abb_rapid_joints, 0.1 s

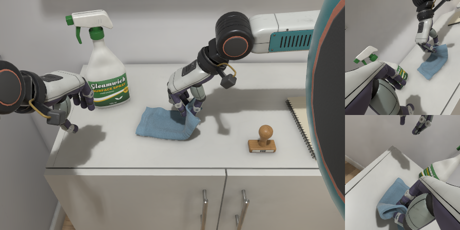R joints 76 64 -80 108 77 -53 5, 524 -229 66, -6 -5 -100, 77 63 -8, 7, tips 15 33 123, 21 54 121, 4 55 123, -13 48 120, -28 50 106. L joints 83 32 -75 88 88 -53 -13, 601 -6 158, 7 -13 -99, -43 89 -14, 42, tips 15 -19 122, 21 -76 123, 4 -77 123, -12 -77 119, -27 -79 107. Torso joints 355. Camera 161 149 589, 52 -47 -71, -69 -72 -3
T_ROB_R: MoveAbsJ [75.8,64.2,-80.3,107.8,77.2,-52.8,5.1], vmax, fine, tool0;
T_ROB_R: g_MoveTo 6.5;
T_ROB_R: Set_thumb [14.8,32.9,122.6];
T_ROB_R: Set_index [21.3,53.8,120.8];
T_ROB_R: Set_middle [3.7,55.1,122.9];
T_ROB_R: Set_ring [-13.0,47.8,119.5];
T_ROB_R: Set_little [-27.8,50.0,105.8];
T_ROB_L: MoveAbsJ [83.1,32.3,-75.4,88.3,88.4,-53.3,-12.6], vmax, fine, tool0;
T_ROB_L: g_MoveTo 42.2;
T_ROB_L: Set_thumb [14.8,-19.1,121.7];
T_ROB_L: Set_index [21.2,-76.1,122.8];
T_ROB_L: Set_middle [4.0,-76.6,122.6];
T_ROB_L: Set_ring [-12.3,-77.2,119.4];
T_ROB_L: Set_little [-27.3,-78.7,107.0];
Set_torso [354.9];

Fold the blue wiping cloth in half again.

T_ROB_R: MoveAbsJ [76.9,62.6,-80.3,106.8,77.3,-55.6,5.6], vmax, fine, tool0;
T_ROB_R: g_MoveTo 0.0;
T_ROB_R: Set_thumb [14.9,35.6,121.9];
T_ROB_R: Set_index [21.3,48.8,118.8];
T_ROB_R: Set_middle [3.9,54.1,122.3];
T_ROB_R: Set_ring [-12.9,47.6,119.4];
T_ROB_R: Set_little [-27.8,50.5,106.6];
T_ROB_L: MoveAbsJ [83.1,32.4,-75.4,88.4,88.4,-53.4,-12.4], vmax, fine, tool0;
T_ROB_L: g_MoveTo 42.6;
T_ROB_L: Set_thumb [14.7,-19.1,121.6];
T_ROB_L: Set_index [21.2,-75.9,122.7];
T_ROB_L: Set_middle [4.0,-75.8,122.6];
T_ROB_L: Set_ring [-12.2,-77.5,119.4];
T_ROB_L: Set_little [-27.2,-79.1,107.1];
